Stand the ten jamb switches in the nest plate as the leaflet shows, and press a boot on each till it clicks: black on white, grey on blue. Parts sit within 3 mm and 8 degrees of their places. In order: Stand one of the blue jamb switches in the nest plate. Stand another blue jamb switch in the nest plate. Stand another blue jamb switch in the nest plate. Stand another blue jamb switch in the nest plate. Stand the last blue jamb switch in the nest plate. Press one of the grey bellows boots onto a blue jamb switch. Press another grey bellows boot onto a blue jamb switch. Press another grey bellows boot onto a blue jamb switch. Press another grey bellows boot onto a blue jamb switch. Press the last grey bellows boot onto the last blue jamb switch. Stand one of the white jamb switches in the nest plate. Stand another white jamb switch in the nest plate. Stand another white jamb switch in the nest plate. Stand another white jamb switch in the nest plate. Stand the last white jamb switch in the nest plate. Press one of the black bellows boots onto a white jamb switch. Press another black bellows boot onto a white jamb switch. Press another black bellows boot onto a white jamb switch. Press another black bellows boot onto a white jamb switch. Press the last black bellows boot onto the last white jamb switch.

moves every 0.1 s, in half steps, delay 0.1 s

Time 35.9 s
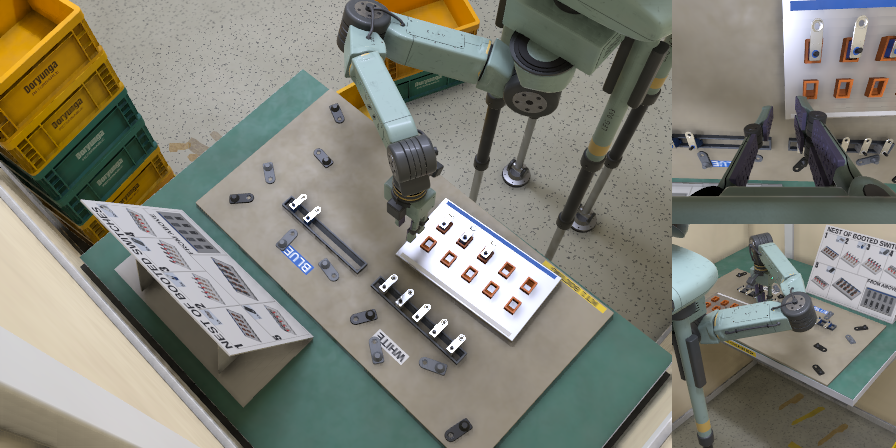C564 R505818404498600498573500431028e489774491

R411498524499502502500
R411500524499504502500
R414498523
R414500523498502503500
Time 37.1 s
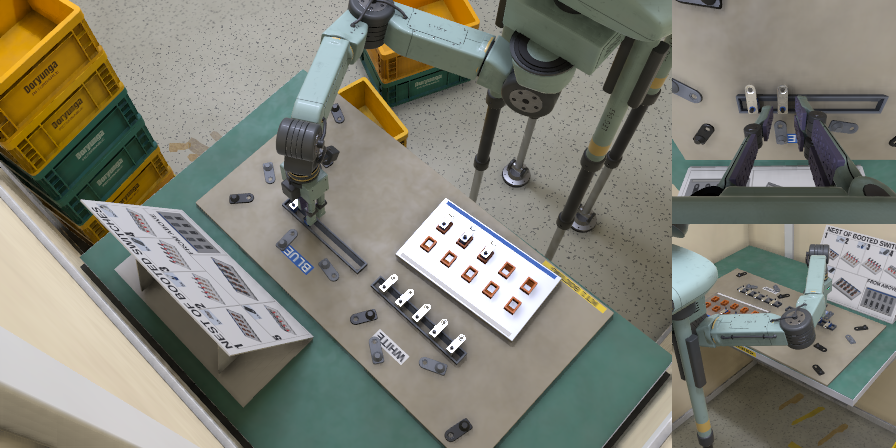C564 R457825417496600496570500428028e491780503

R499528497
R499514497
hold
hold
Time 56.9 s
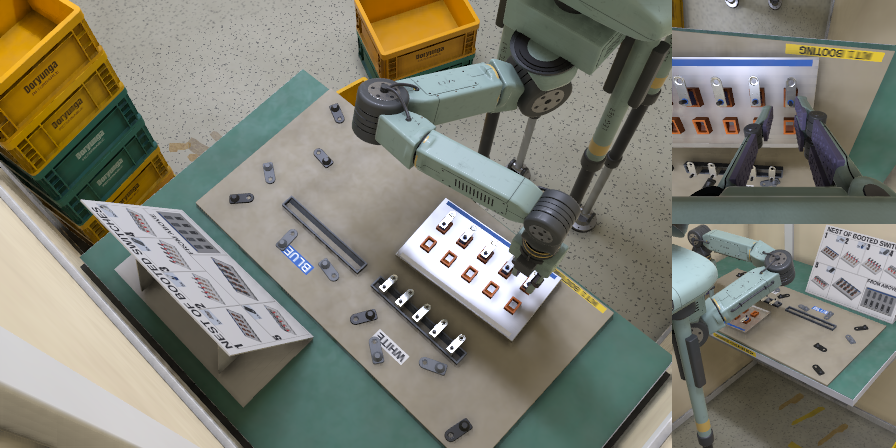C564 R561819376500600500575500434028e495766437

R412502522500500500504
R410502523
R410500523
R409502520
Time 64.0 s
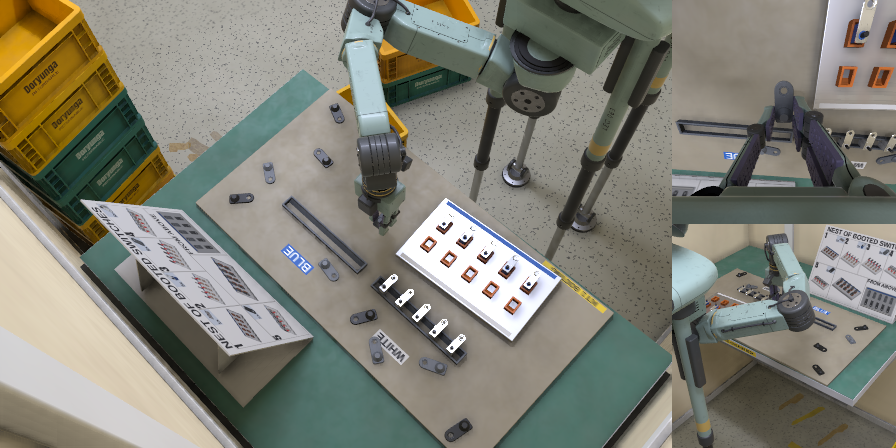C564 R497818407499600500576501435022e492769496

R586498504
R586498504
R583502505e495500481
R569510506e493506480
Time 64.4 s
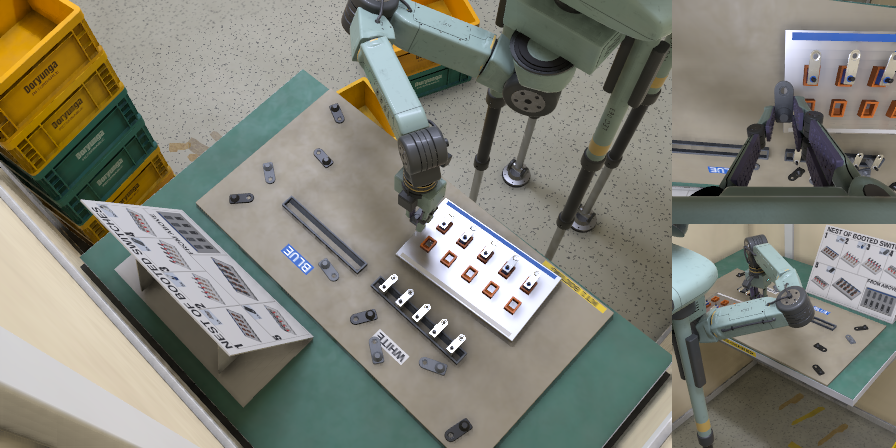C564 R515818408499600500576501435022e492766495

R549518503
R528522500
R512522500
R503514499
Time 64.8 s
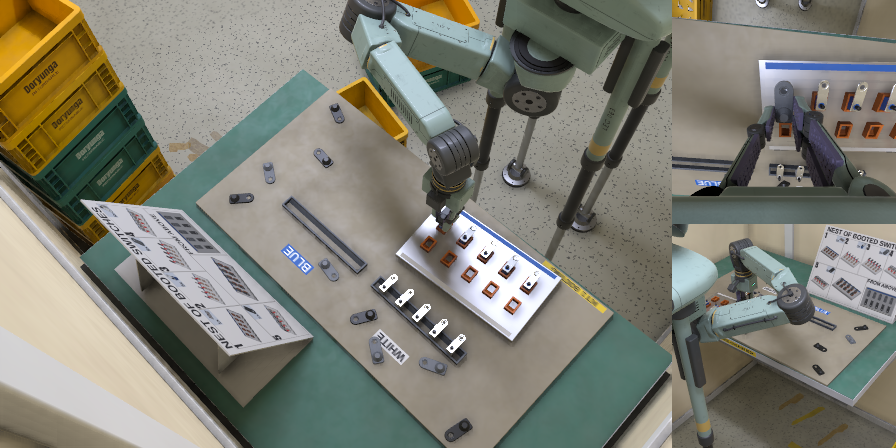C564 R526821409499600500576501435022e491767492

hold
hold
hold
R498502499500502500500
R498504496
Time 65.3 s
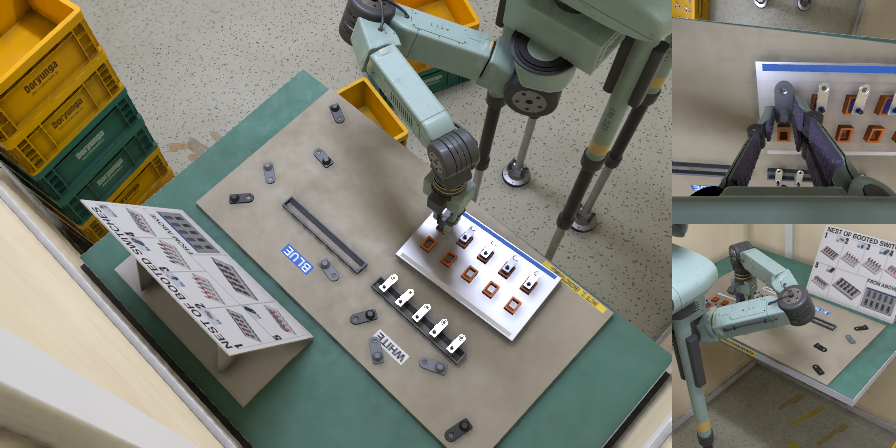C564 R527823409500600500576500435022e491768492

R500504496
R501506498
R500506500
R500506500
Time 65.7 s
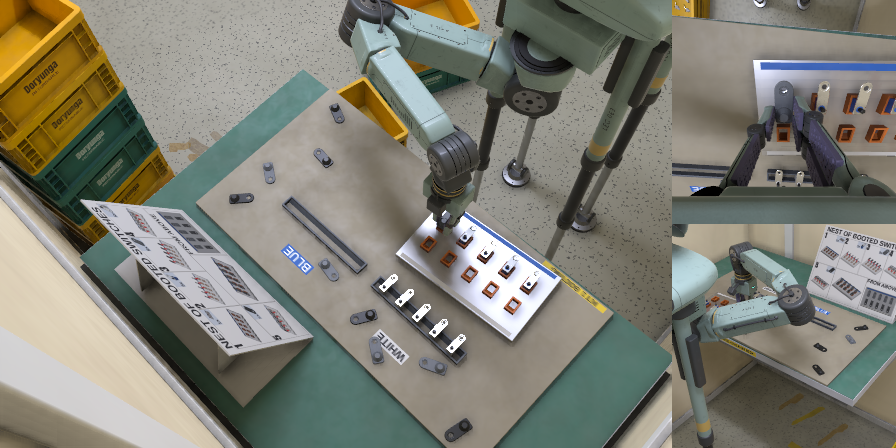C564 R526824408500600500576500435022e490768491

R500506500
R500508500
hold
hold
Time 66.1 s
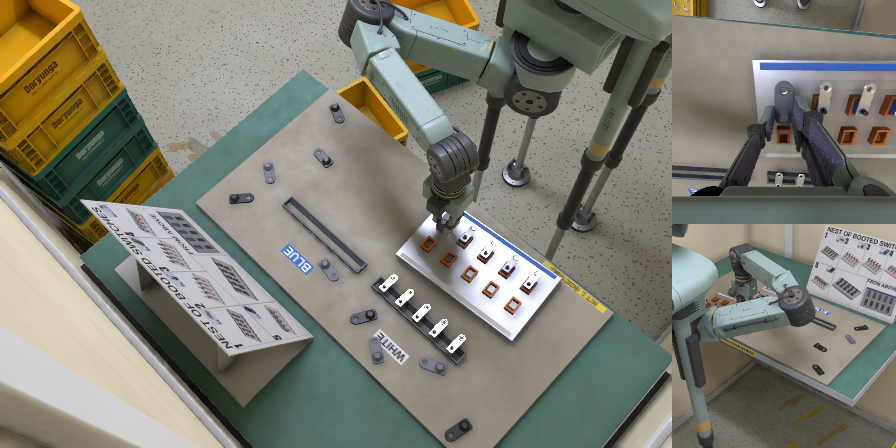C564 R526825408500600500576500435022e490768491

hold
R500500500
R502502501
R502504501
R500504500
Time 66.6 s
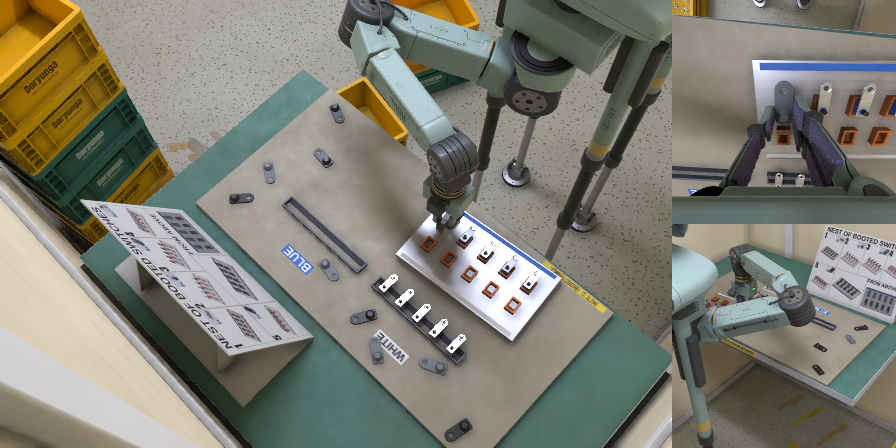C564 R527825408500600500576500435022e490769491

hold
R498504499
R498506499
R498508499
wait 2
R498508496
R499510497
R499512497
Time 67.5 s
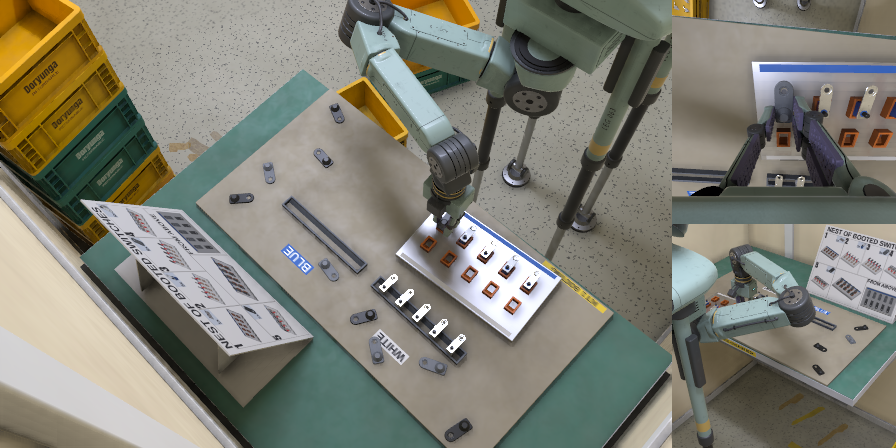C564 R527826409500600500576500435022e490769491

R497514498
hold
hold
R498510496
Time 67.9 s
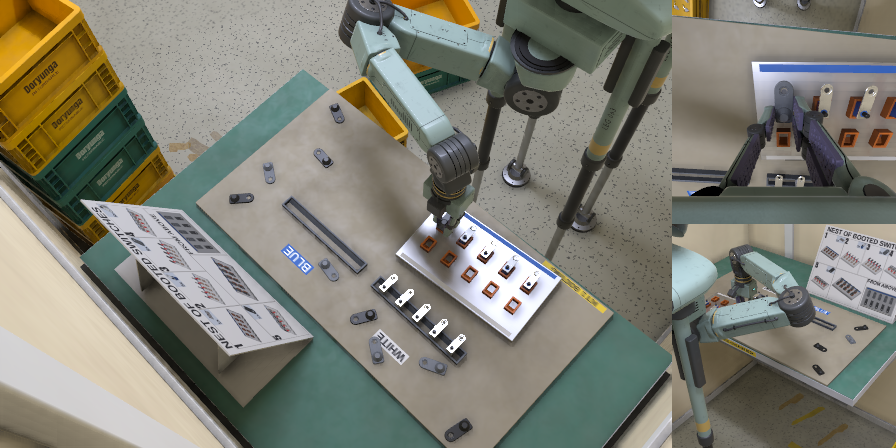C564 R527826409500600500576500435022e490769491

R498506496
R499502497
R499498497
R499496497
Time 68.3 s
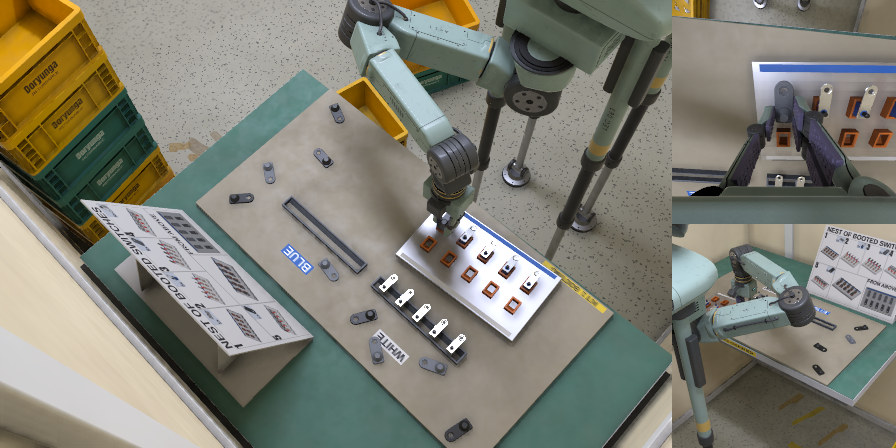C564 R527826408500600501576500435022e490769491

R499494497
hold
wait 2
R498502496
R498504496
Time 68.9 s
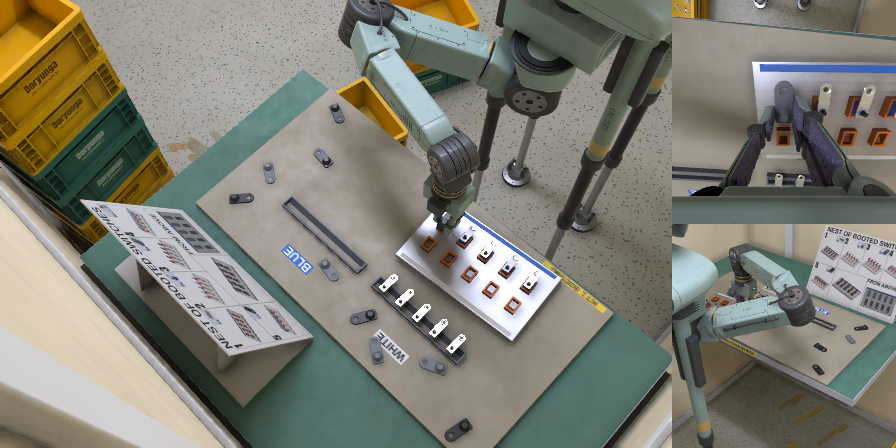C564 R527825408500600501576500435022e490769491

hold
hold
hold
R498502496499500502515
R498502496499500502507
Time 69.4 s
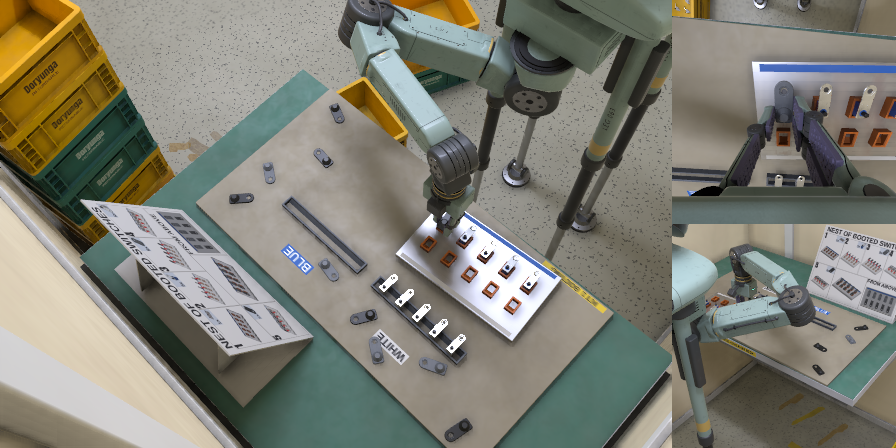C564 R527826408500600501576500435022e490769491

hold
hold
hold
hold
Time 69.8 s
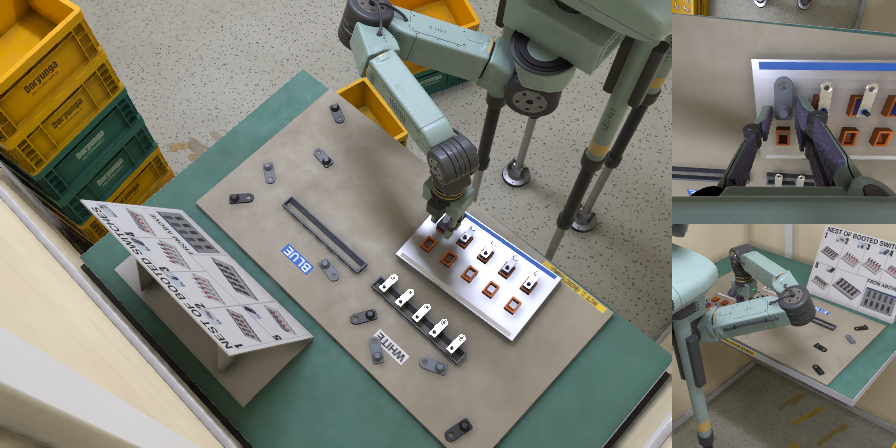C564 R526826408500600501576501435029e490769490

hold
R500488500
R499476502
R494468499500506500500
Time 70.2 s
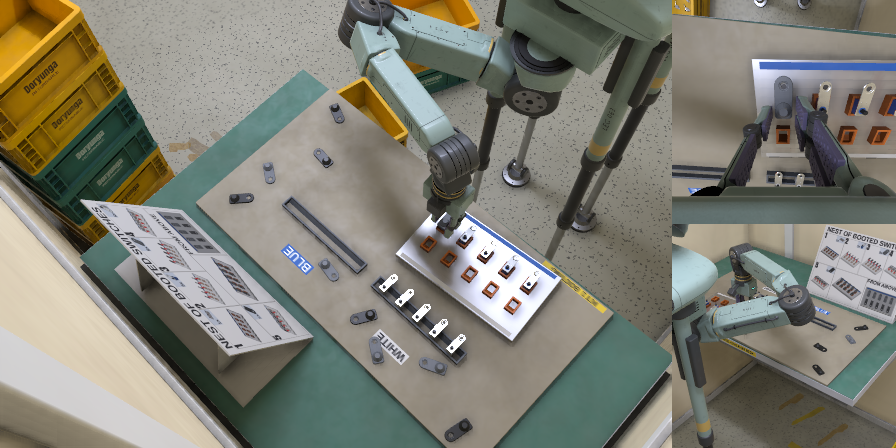C564 R526824408500600500576500435029e490768490

R484466495500514500500
R469476489500524500500
R457490486500532500500
R453498486500536500500
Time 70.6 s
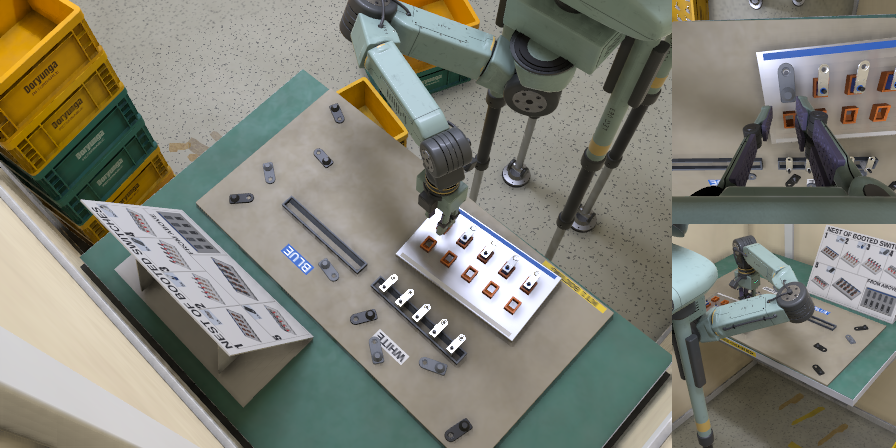C564 R522818406500600500566500425029e491765491

R453500489500538500500
R453500489500538500500
R452502488500538500500
R453502486499538502500e505484499
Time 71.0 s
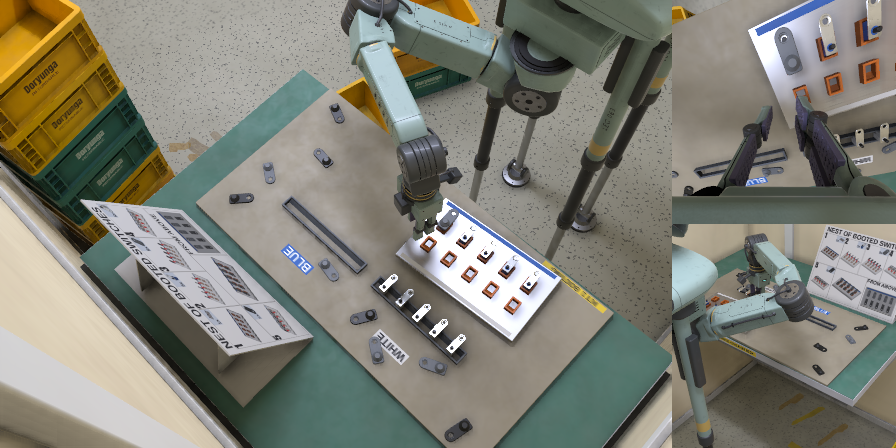C564 R512818404500600500543500410029e492764492

R453502486499538502500
R454500484499536502500e498500492
R454500484500536500500e489524487
R454500484500538500500e489522487
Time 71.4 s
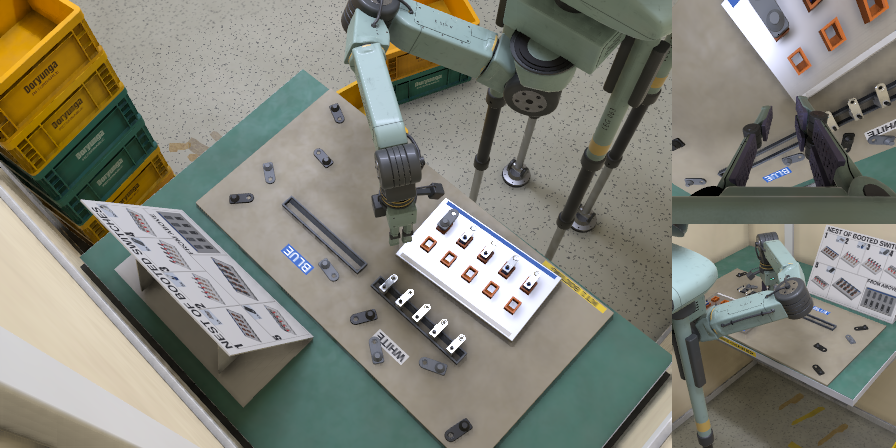C564 R501818401500600500517500401029e492762491

R454502487500538500500
R454500487499538502500
R453500486499538502500
R453500486499538502500
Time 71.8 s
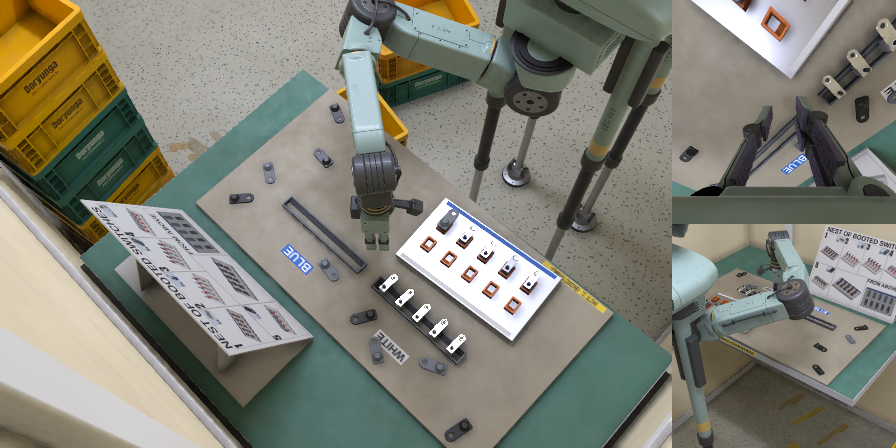C564 R491819398500600500488500401029e491764488

R453500486500538500500
R454498487500538500500
R454500487499536502500
R453500486499536502500
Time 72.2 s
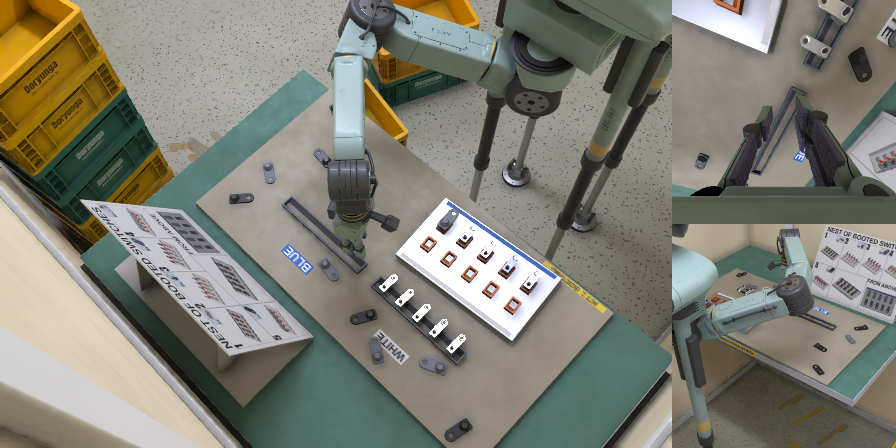C564 R481818395501600500461500408029e491763485

R453500486502538501500
R453500486502538501500
R455504485499536502500
R459516487499538502500
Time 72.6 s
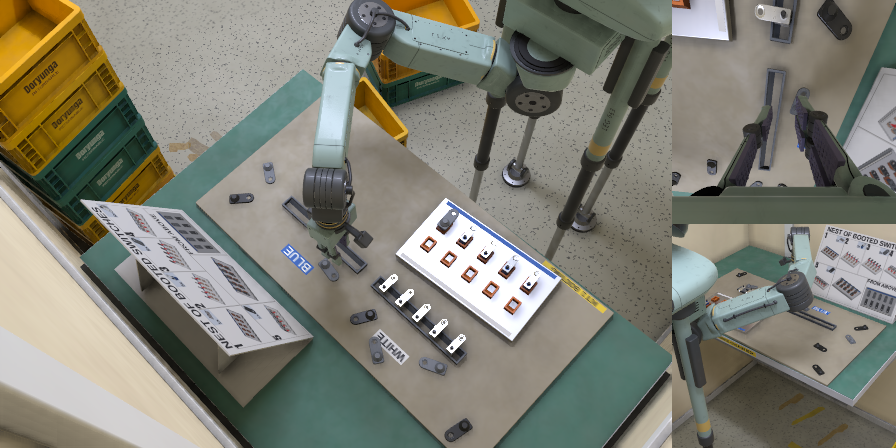C564 R471819392501600501437501422029e490762480

R469528489499536502500
R481538493499530502500
R490542497499522502500
R498538499500512500500
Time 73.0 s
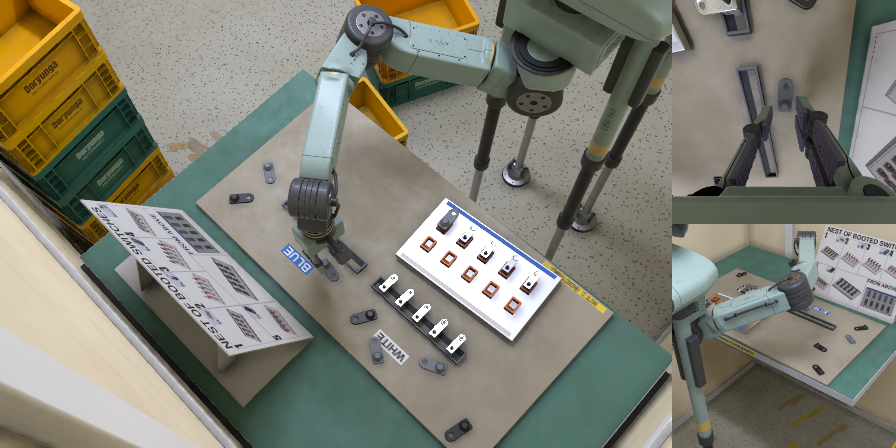C564 R465825390500600500420500440029e489764477

R501528498
R502514501
hold
hold
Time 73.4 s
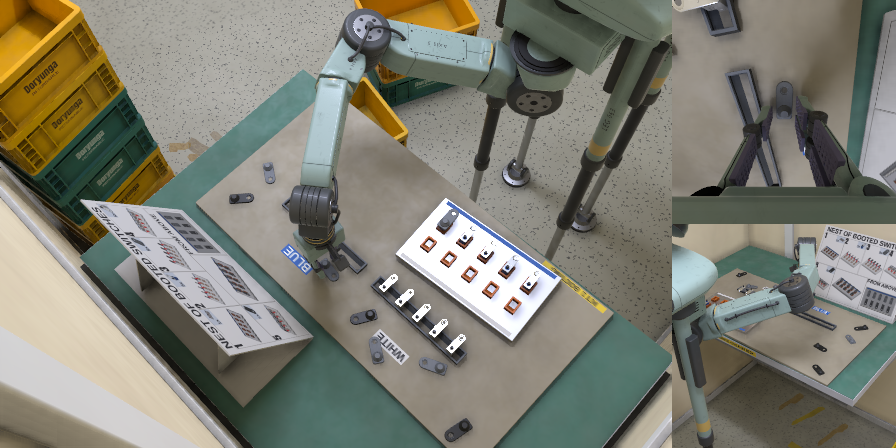C564 R465830390500600500418500442029e488767477

hold
R499504497500502500500
R498508496
R499510497
R500508500
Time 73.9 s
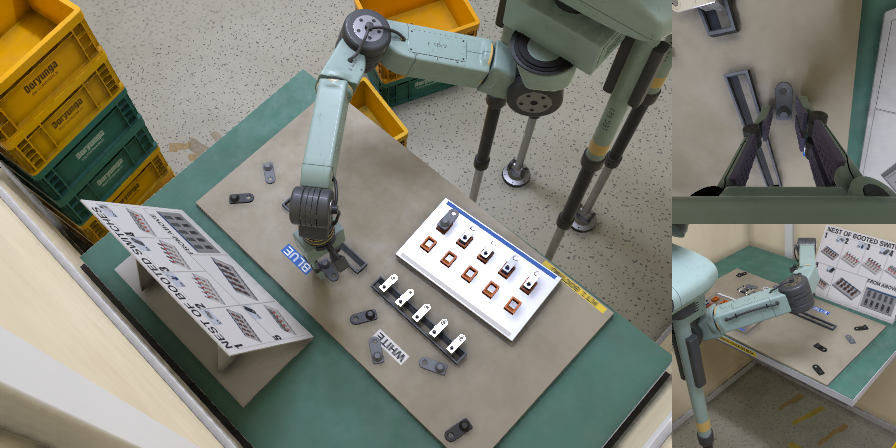C564 R465831390500600500418500443029e488767477

R500506500
R500506500
R500506500
R500506500
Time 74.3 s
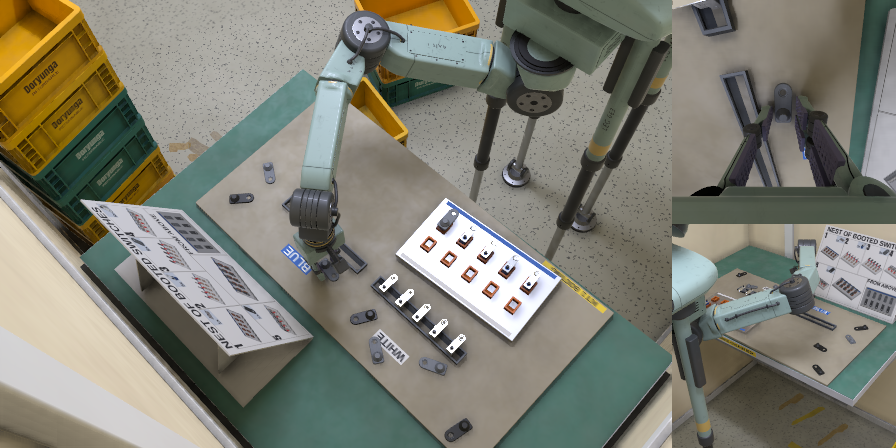C564 R465832389500600500418500443029e488768477

R500506500
R500506500
hold
R499502502
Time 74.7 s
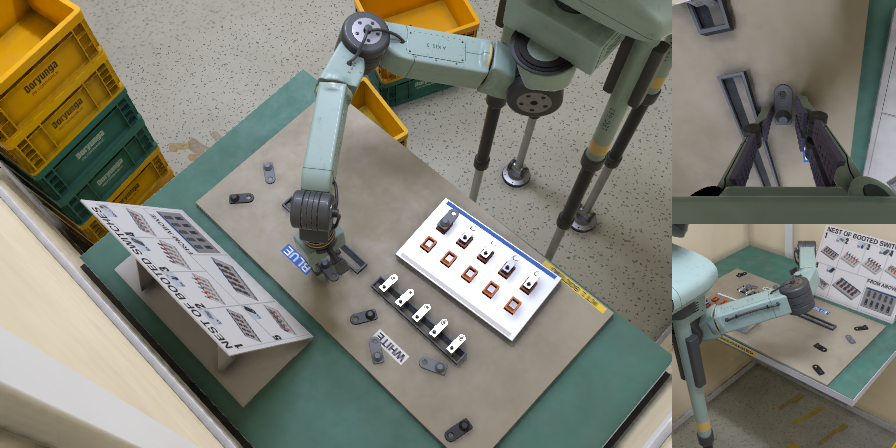C564 R465834389500600500418500443029e488769477

hold
hold
R500500500500500500483
hold
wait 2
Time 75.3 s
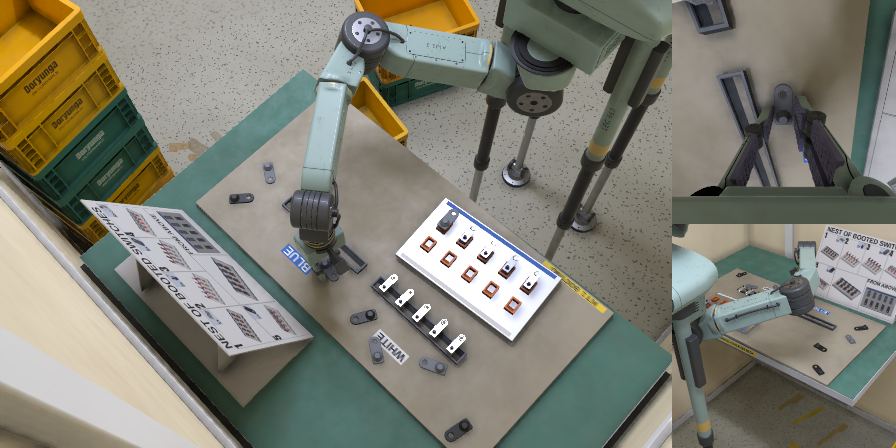C564 R465834390500600500418500443024e488769477

hold
hold
hold
hold
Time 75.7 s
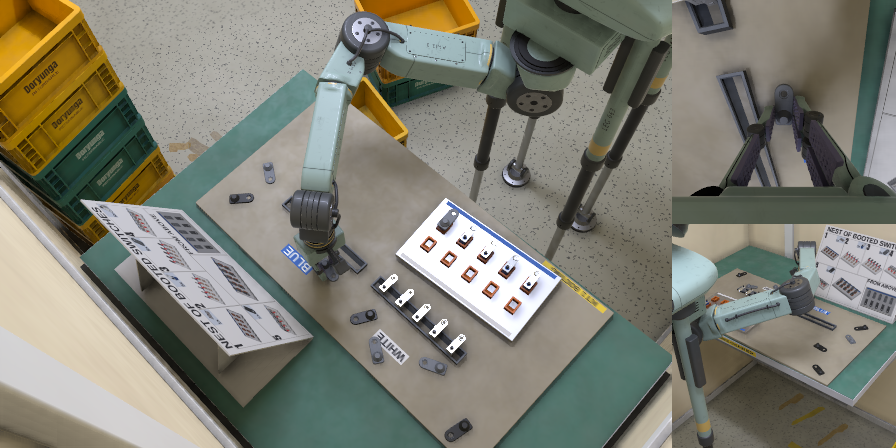C564 R465834390500600500418500443022e488769477

hold
hold
R500492500
R500480500
R500462500
